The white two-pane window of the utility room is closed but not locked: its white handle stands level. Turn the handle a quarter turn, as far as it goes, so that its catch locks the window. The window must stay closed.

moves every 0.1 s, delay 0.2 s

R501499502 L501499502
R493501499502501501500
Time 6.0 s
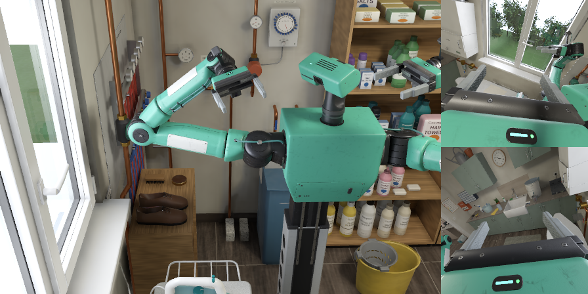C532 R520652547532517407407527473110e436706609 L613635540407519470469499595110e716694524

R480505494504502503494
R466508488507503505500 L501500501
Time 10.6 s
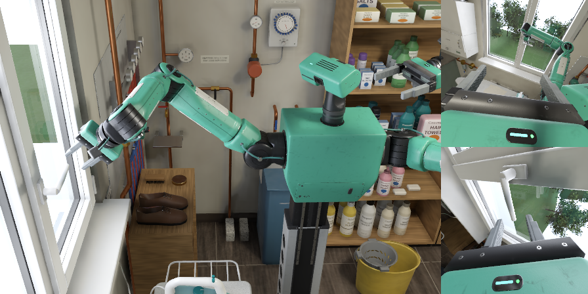C532 R402683516427566519433426498045e457659598 L613635540407519470469499595110e716694524

R479525508
R483519507
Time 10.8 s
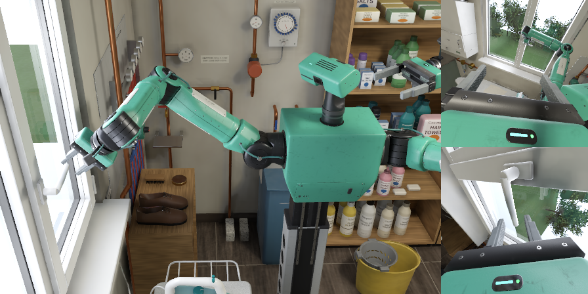C532 R397690518427566519433426498039e454663599 L613635540407519470469499595110e716694524

R488512506500500500461
R494505504
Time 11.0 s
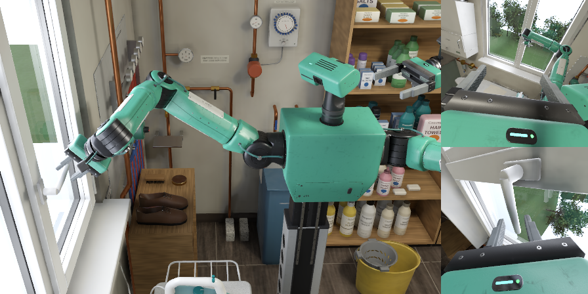C532 R393695519427566519433426498039e451666600 L612635540407519470469499595110e716694524

R498502503
hold
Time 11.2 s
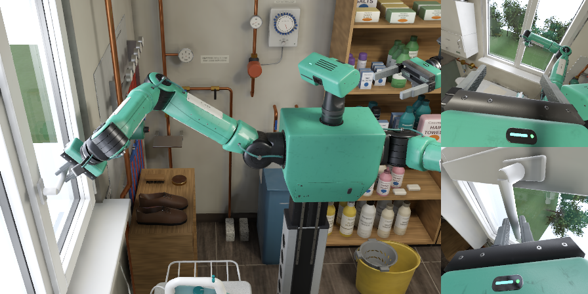C532 R391695519427566519433426498017e451667600 L613635540407519470469499595110e716694524

hold
hold
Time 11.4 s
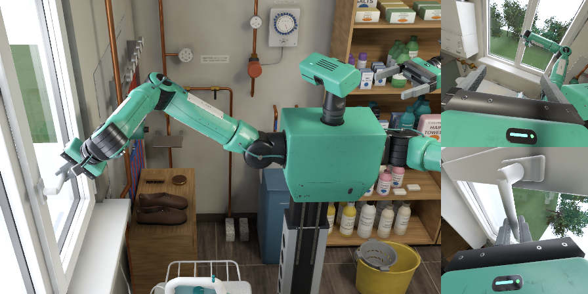C532 R392695519427566518433426498017e451667600 L613635540407519470469499595110e716694524

R499507502495501500500
R498512502488501500500
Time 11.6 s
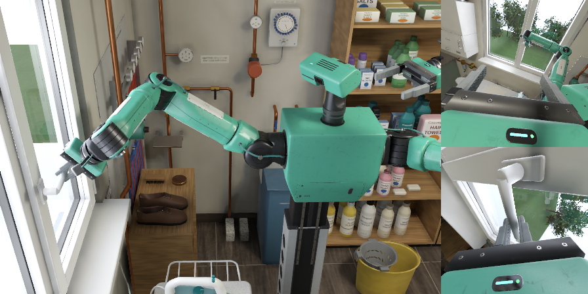C532 R392695519427566518433426498017e451667600 L613635540407519470469499595110e716694524

R498516501483500499500
R497518500481500498500
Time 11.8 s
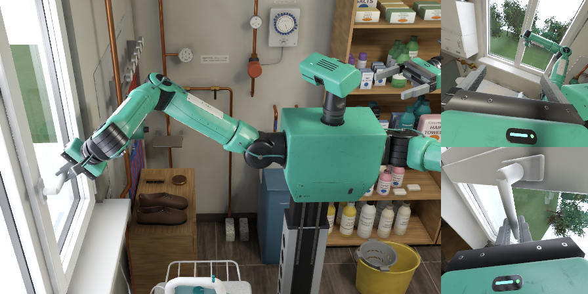C532 R391697519426566513434425504017e449669603 L613635539407519470469499595110e716694524

R497519498480501498500
R497520497481501498500
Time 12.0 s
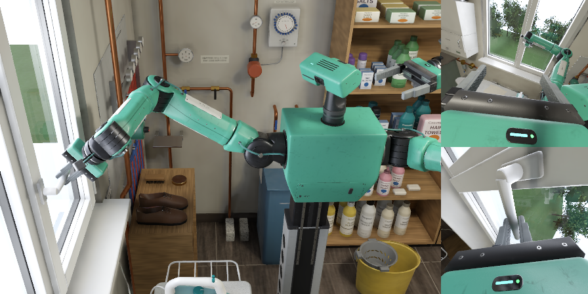C532 R392699518426567504434426514017e447674608 L614635540407519470469499595110e716694524

R497520496481501498500
R496520495481501497500
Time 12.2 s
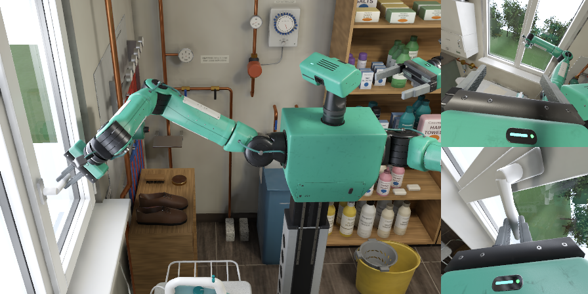C532 R392702517426567494433429524017e445679612 L614635540407519470469499595110e716694524

R496520493480501497500
R496519492481501498500
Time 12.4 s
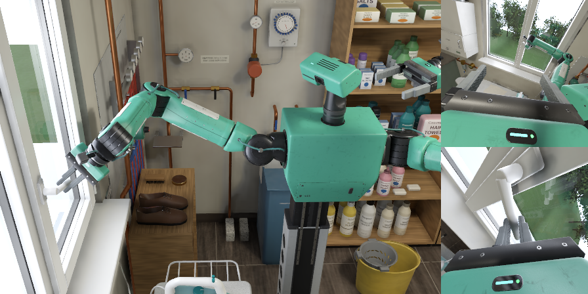C532 R392705515427566484433434534017e444683615 L614635540407519470469499595110e716694524

R496518491481501498500
R496518490481500497500 L497499501
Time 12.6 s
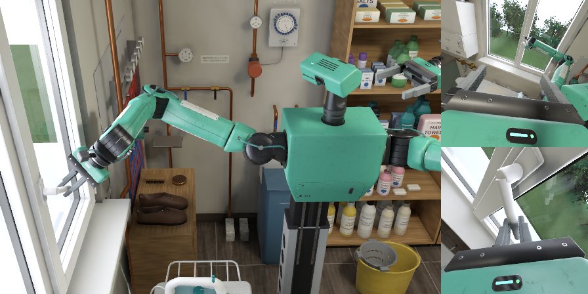C532 R392707513427563475433439543017e443687619 L614635540407519470469499595110e716694524

R495517488480500497500
R495516487480500497500
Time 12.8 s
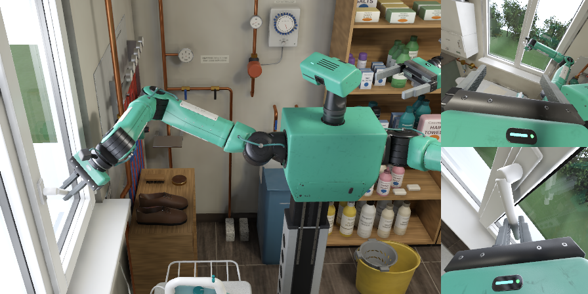C532 R392709511427559466432446551017e443689622 L614635540407519470469499595110e716694524

R495515486481501497500
R495514485481501497500
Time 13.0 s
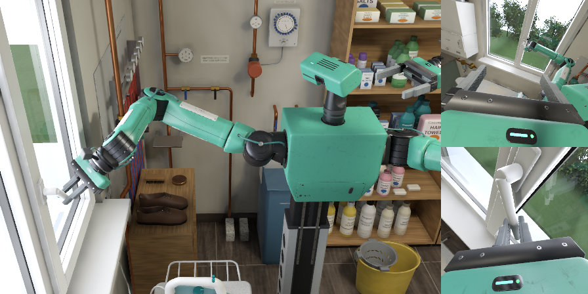C532 R392711509428554457432455558017e443692624 L614635540407519470469499595110e716694524

R495513484480500498500
R495511483480500498500
